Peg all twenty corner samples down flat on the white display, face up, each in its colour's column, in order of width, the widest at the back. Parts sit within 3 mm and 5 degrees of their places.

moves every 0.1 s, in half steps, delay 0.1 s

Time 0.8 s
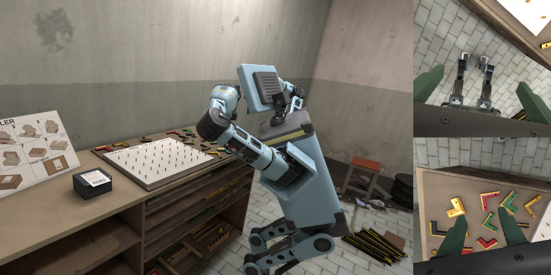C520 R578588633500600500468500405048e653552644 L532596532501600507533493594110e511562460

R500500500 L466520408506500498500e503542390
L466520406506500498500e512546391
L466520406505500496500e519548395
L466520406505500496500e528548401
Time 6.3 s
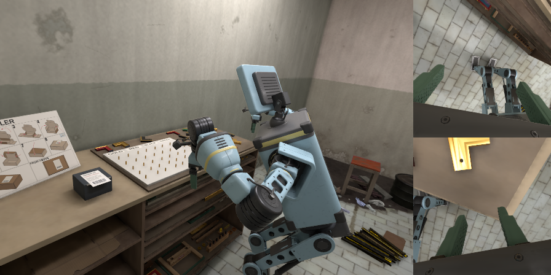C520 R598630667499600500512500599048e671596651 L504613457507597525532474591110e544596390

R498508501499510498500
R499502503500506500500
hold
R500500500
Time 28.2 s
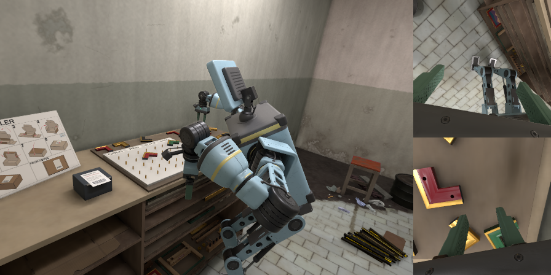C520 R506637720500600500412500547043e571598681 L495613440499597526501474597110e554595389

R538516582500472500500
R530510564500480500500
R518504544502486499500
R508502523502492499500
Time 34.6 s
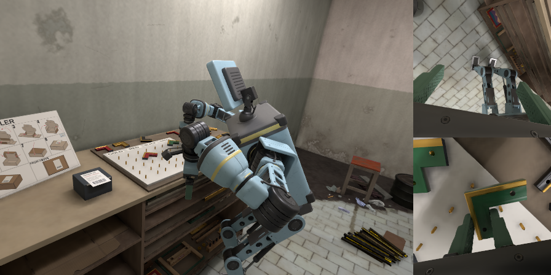C520 R484640604500600500598500520025e525599668 L495613440499597526501474597110e554595389

R493504469500516500500e477492485
R496500484498508501500e488500490
Re497506497
hold
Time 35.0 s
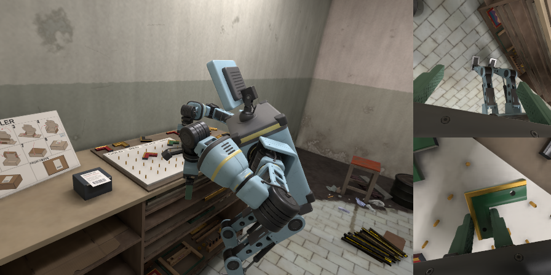C520 R483641597500600500600500507025e519599663 L495613440499597526501474597110e555595389

R500498500500500500500
R500500500
R499512498
R497524499
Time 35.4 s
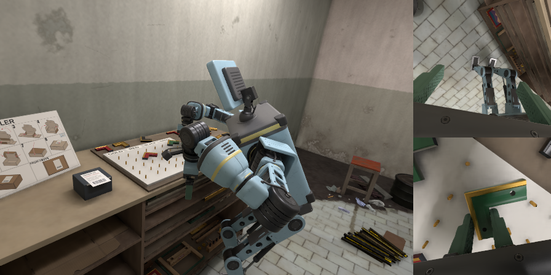C520 R483642597500600500600500506025e519599663 L495613440499597526501474597110e555595389

R498524501
R500518500
R500518500
R500520500501498502500
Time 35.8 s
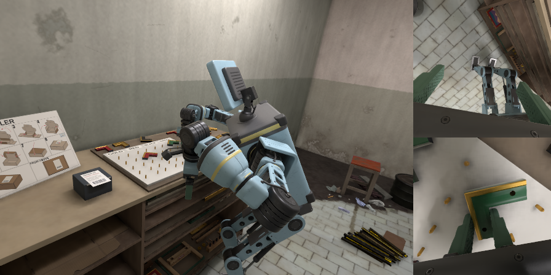C520 R482646597500600500600500506025e519601664 L495613440499597526501474597110e555595389

R500524500
R500528500501500502510
R500522500500500500507
hold
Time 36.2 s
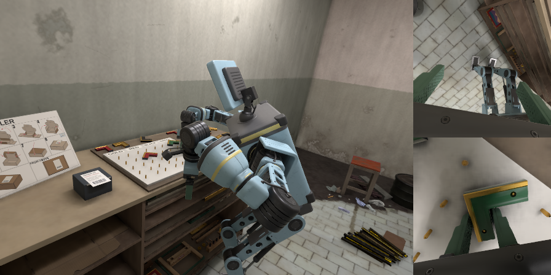C520 R482650596499600500600501507035e520603664 L495613440499597526501474597110e555595389

hold
R500498500
R500472500
R501446504500502500500
R511458517
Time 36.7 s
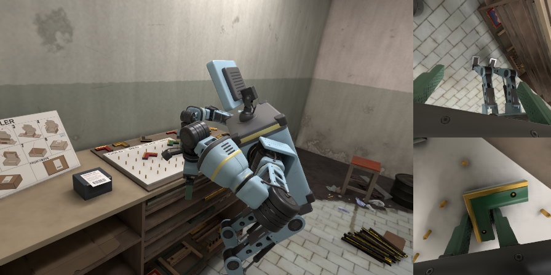C520 R482648596499600500600501507032e519603664 L495613440499597526501474597110e555595389

R517490528
R513516523e526498518
R505530509
R500534500
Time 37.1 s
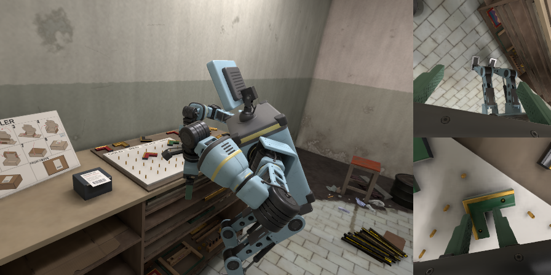C520 R485644600500600500600500506032e524601667 L495613440499597526501474597110e555595389

R499534498
R500532500500500500500
hold
hold
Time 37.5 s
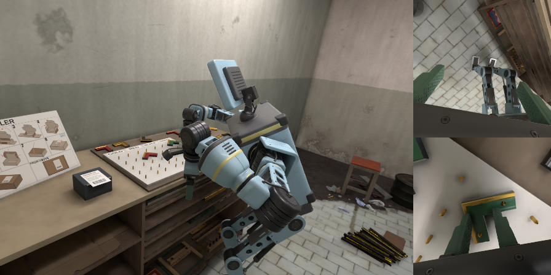C520 R485647601499600500600501506032e524601667 L496613440498597526501474597110e555595389

R500502500
R502474506501502502500
R509452531499506503500
R522446560499512503520
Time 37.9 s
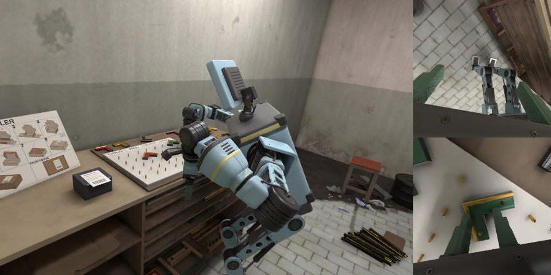C520 R485644602500600500600500505032e524601667 L495613440499597526501474597110e555595389

R530462583500516500500
R531478591500518500500
R532490595500520500500
R533496597500520500500
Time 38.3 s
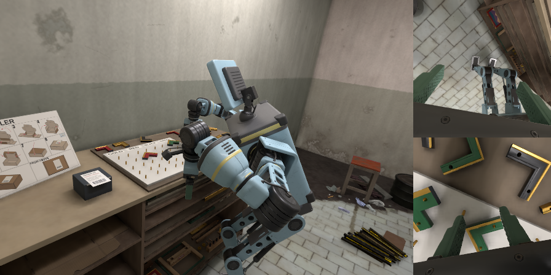C520 R491637617499600500600501494052e539598675 L495613440499597526501474597110e555595389

R533500597500520500500
R533500597500520500500
R535500596502518499500
R532500595502518499500e579502505
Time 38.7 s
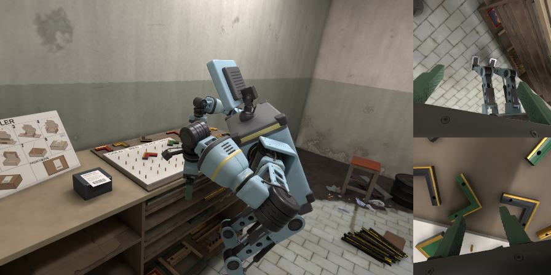C520 R499636641499600500597501478052e561598680 L495613440499597526501474597110e555595389

R532500595499520498500e573504501
R533500597499520498500e565506498
R533502597502520499500
R532508595502520499500
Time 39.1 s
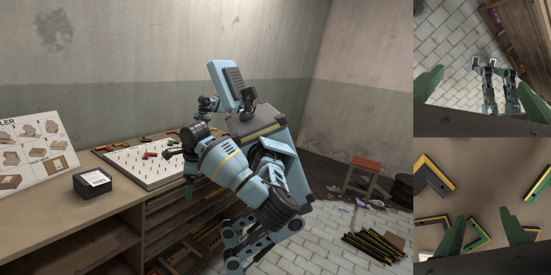C520 R505636659500600500594500466052e577599680 L495613440499597526501474597110e555595389

R532514595500518500500
R532518595500518500500
R532518588502518499500e531500493
R529514581502516499500e521502494
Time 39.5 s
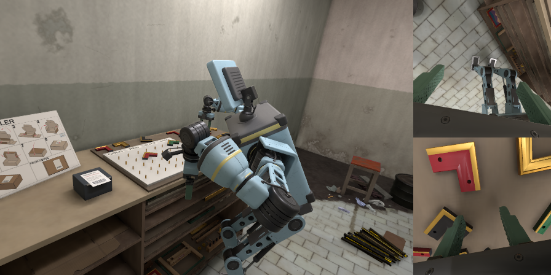C520 R513639682500600500587500451052e588598679 L495613440499597526501474597110e555595389

R521508565502514499500e516504496
R515504546500510500500
R506502521
R502502506
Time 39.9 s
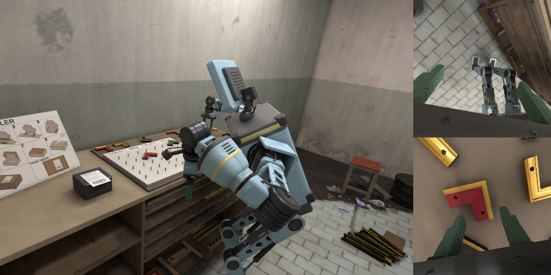C520 R518641694500600500582500443052e592599678 L495613440499597526501474597110e555595389

hold
hold
R495514493
R491530488
R491544488
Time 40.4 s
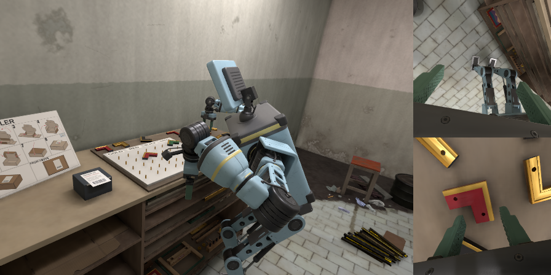C520 R517643694500600500583500444052e592599678 L495613440499597526501474597110e555595389

R494548494
R497542499501500502500
R500528500
R502514499
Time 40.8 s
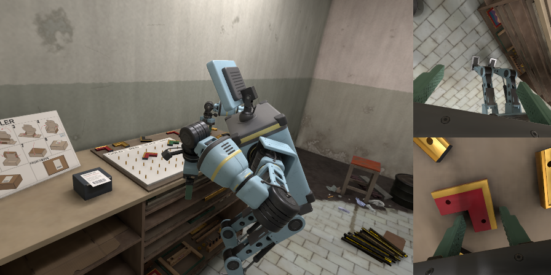C520 R516652693500600500583500444052e592598678 L495613440499597526501474597110e555595389

hold
hold
R500500500500500500460
R500500500500500500460
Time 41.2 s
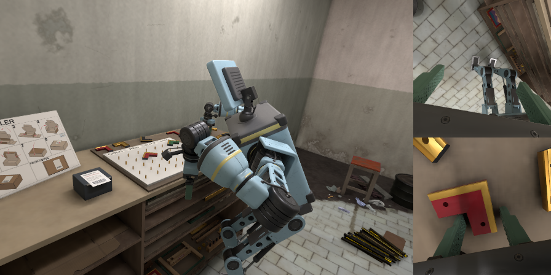C520 R516653693500600500583501444051e592598678 L495613440499597526501474597110e555595389

R500500500500500500460
R500500500500500500490
R500496500500500500490
R500476500500500500490e498506501
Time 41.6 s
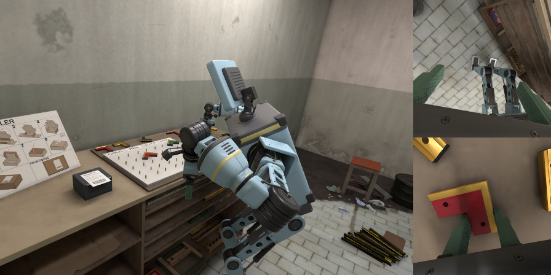C520 R516653692500600500583500444036e592598678 L495613440499597526501474597110e555595389

R497452497500498500500e496508501
R486430486500492500500
R476422468501482497500
R461434450501472497500
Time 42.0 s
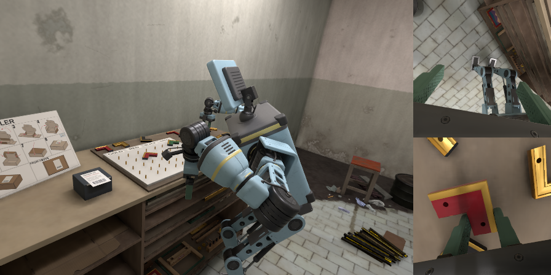C520 R514642690500600500585501447036e591599678 L495613440499597526501474597110e555595389

R451454441500466500500
R447478436500464500500
R446492434500462500500
R447500436500462500500
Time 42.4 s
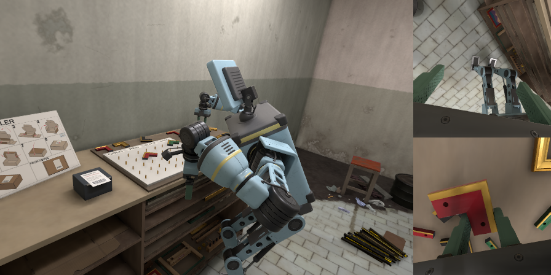C520 R505633679500600501594500467036e580598680 L495613440499597526501474597110e555595389

R447500436498464501500
R447500436498464501500
R447500436500462500500
R449500436500464500500
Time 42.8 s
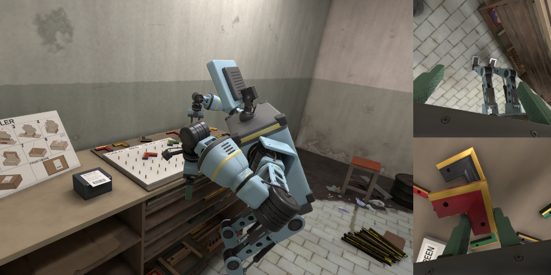C520 R494633665500600500600500495036e567598681 L495613440499597526501474597110e555595389

R449500436500464500500
R447500436500464500500
R444500435500462500500
R447500436500462500500e429494481
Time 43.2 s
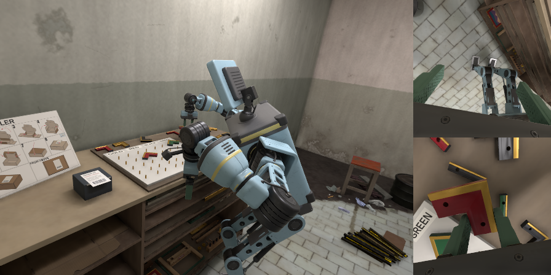C520 R481633650500600501597500526036e551599679 L495613440499597526501474597110e555595389

R447500436500464500500
R447500436499464503500
R447502436498464501500
R447500436500462500500
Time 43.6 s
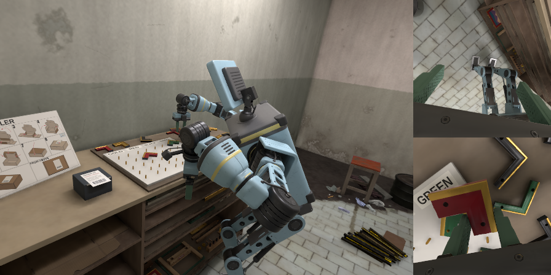C520 R471633638500600500588500548036e536598673 L495613440499597526501474597110e555595389

R447500436500462500500
R446500434501462502500
R449500436501464502500
R449500436500464500500
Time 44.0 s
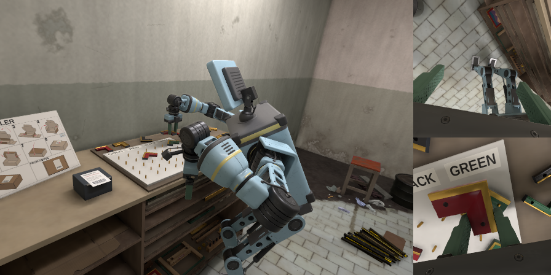C520 R458634622500600501568500574036e521598665 L495613440499597526501474597110e555595389

R447500436500464500500
R447500436500464500500
R447500436499464503500
R447502436499462503500e453490441
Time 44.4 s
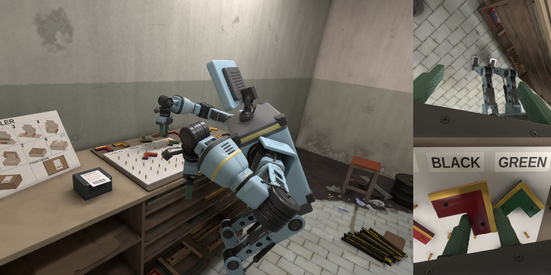C520 R446634608501600501545499589036e508597653 L495613440499597526501474597110e555595389

R447506436500462500500
R447512436500464500500
R449520436501464502500
R450520439501464502500
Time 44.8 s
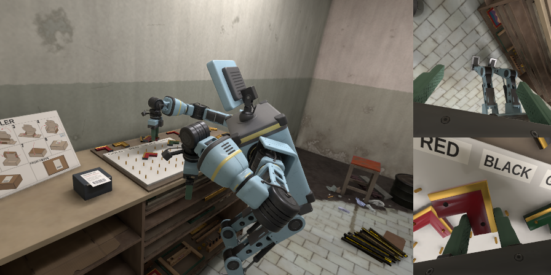C520 R436635596501600500522500598036e498596639 L495613440499597526501474597110e555595389

R454516444500468500500
R463510456500476500500
R474506469501482502500
R488500485
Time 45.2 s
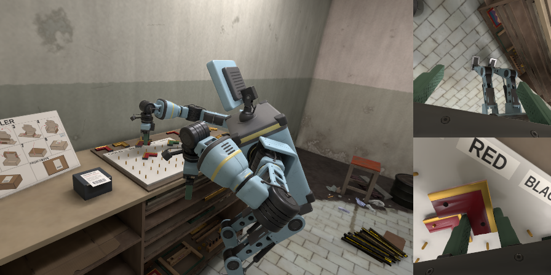C520 R426639584501600501499499600036e491596623 L495613440499597526501474597110e555595389

hold
R500500500498500501500
hold
R500502500
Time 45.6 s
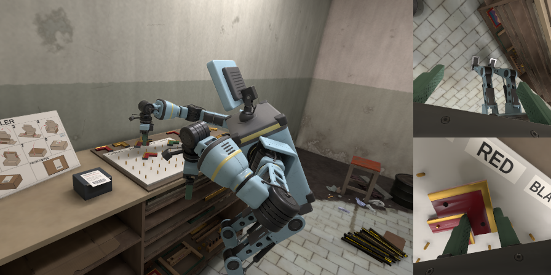C520 R425639582499600500494499600036e490596621 L495613440499597526501474597110e555595389

R501508502
R503518503
R503522501
R501520502
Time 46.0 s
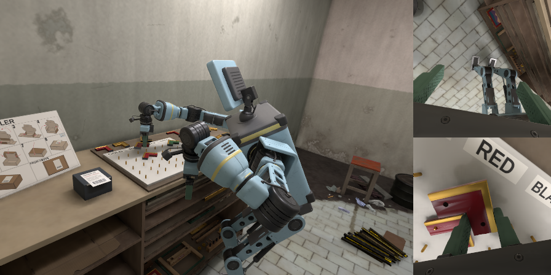C520 R425642582500600500494500600036e490597622 L495613440499597526501474597110e555595389

R500514500
R500512500
R500514500
R500516500
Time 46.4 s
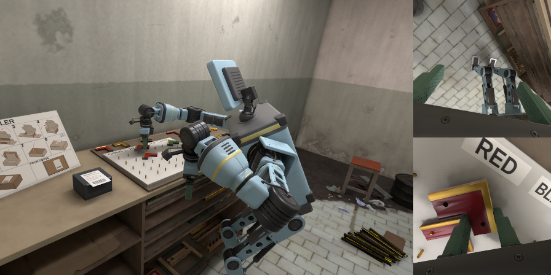C520 R425645582500600500494500600036e490599622 L495613440499597526501474597110e555595389

R500518500501500497500
R500520500
R500526500
R500530500502500499510
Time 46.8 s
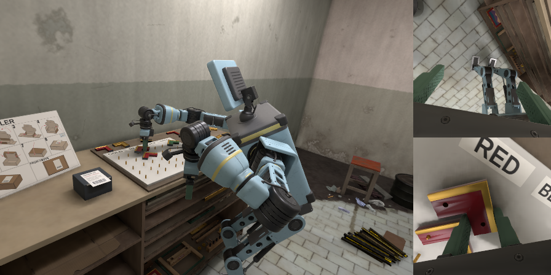C520 R425647582500600501494499600036e490600622 L496613440499597526501474597110e555595389

R500524500502500499507
R500504500
R500474500498500501500
R496448499
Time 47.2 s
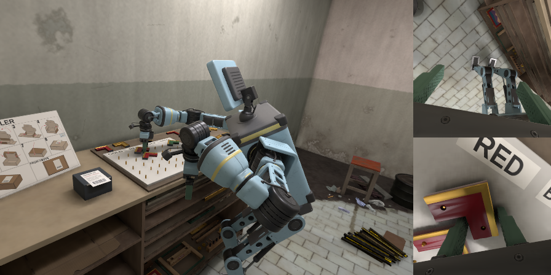C520 R425650582501600501494499600046e490602622 L495613440499597526501474597110e555595389

R483456500
R473488497
R480516497
R491528499503500501500
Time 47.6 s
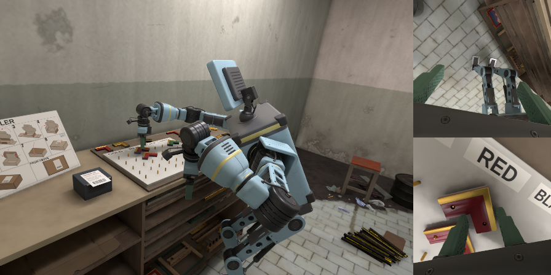C520 R422644582501600500495500600043e489598618 L495613440499597526501474597110e555595389

R499536503
R501534502504500501500
R499532503504500501500
hold
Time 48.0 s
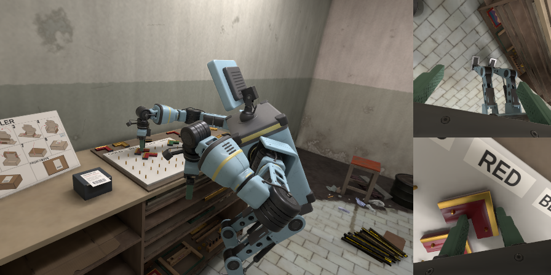C520 R421647582499600501494499600042e489600617 L496613440498597526501474597110e555595389

hold
R499502504
R498474513506498498500
R497458546504494499500
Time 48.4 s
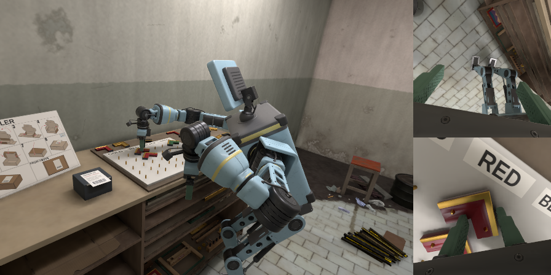C520 R421647582500600501494499600043e489600617 L495613440499597526501474597110e555595389

R497458580502492499504
R496474601500490500500
R493488605498488501500
R492500607497488499500
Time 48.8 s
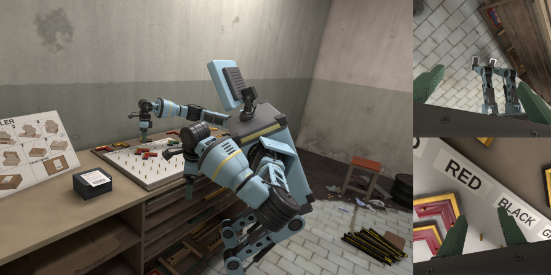C520 R420640597500600502489498599047e491596624 L495613440499597526501474597110e555595389

R491504605499488498500
R493508603500488500500
R494510594498488501500
R495510574498492501500
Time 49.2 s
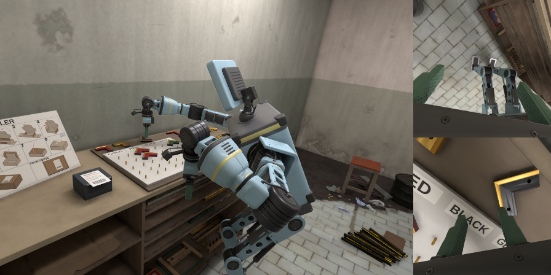C520 R419640620500600501480499598047e494596631 L495613440499597526501474597110e555595389

R498506552500494500500
R498502524
hold
hold
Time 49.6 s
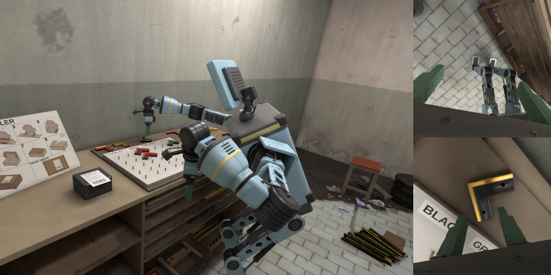C520 R418642631500600500475500597047e494596633 L495613440499597526501474597110e555595389

R500500500
R501504502
R501528502
R500554500
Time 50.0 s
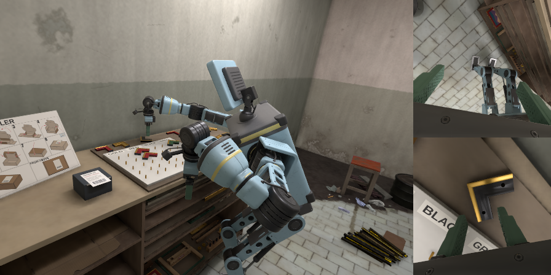C520 R418642632500600500475500597047e495596633 L495613440499597526501474597110e555595389

R502560499
R500546500
R501526502
R500510500
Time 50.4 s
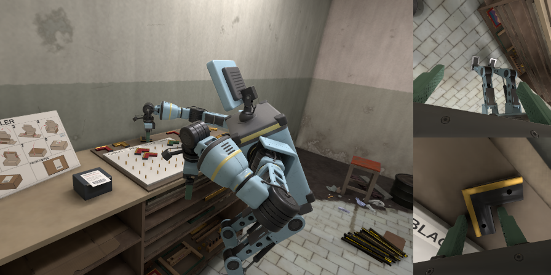C520 R418653632500600500475500597047e495601634 L495613440499597526501474597110e555595389

hold
R500500500500500500460
R500500500500500500460
R500500500500500500460
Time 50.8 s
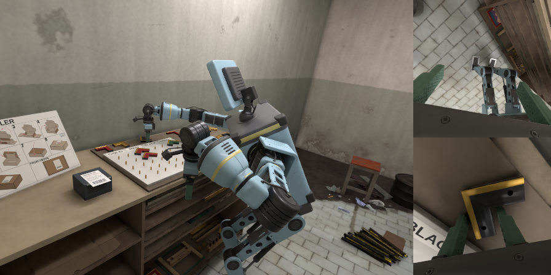C520 R418654632500600500475500597037e495602634 L495613440499597526501474597110e555595389

R500500500500500500469
R500494500
R500474500
R501448497500502500500
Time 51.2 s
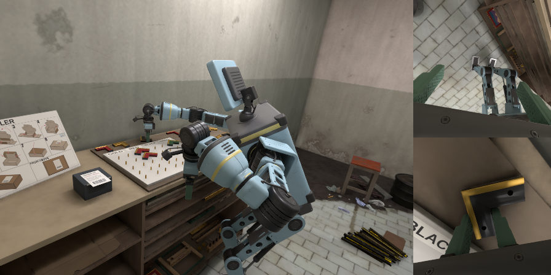C520 R418653632500600500475500597030e495602634 L495613440499597526501474597110e555595389

R509426488500512500500
R515416477500522500500
R521430471500532500500
R524458466500536500500
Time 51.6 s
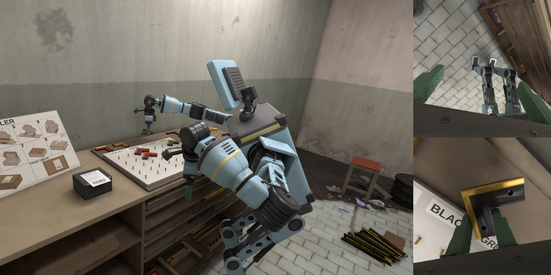C520 R420637628500600500486500599030e496595636 L495613440499597526501474597110e555595389

R526482465500538500500
R526494465500540500500
R526500465499540498500
R525502463499540498500
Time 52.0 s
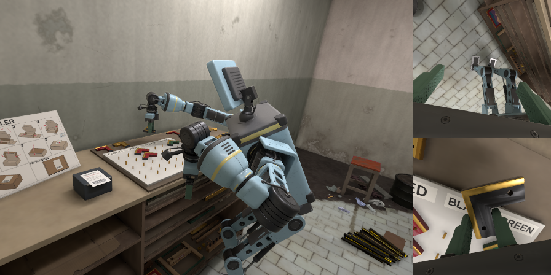C520 R425634622499600501511499599030e498594640 L495613440499597526501474597110e555595389

R525502463500540500500
R526500465500540500500
R524498466500538500500
R523500464500538500500e507496508
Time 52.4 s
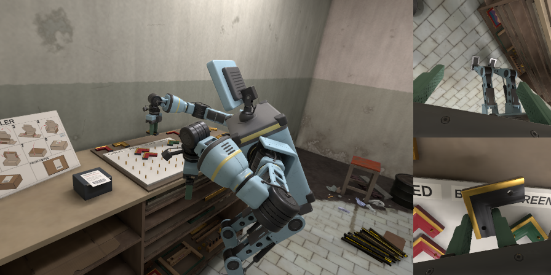C520 R431634613500600501543499590030e500595643 L495613440499597526501474597110e555595389

R525500463500540500500
R526498465498540501500
R526500465497538499500
R526502465499538498500
